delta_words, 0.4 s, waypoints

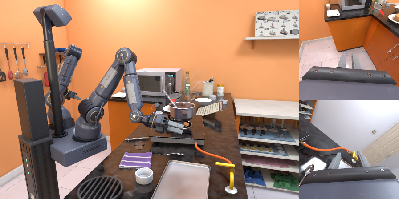R 142 389 985, 94 21 -25, -4 -69 -72, 52. L -587 406 1739, 46 54 70, 80 7 -59, 16. Base. Camera 1430, 0 24 97, 100 1 0

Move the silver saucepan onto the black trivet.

R left 9 up 22 away 84 tipnear 19 ccw 17 tipright 5 L right 0 B500500500
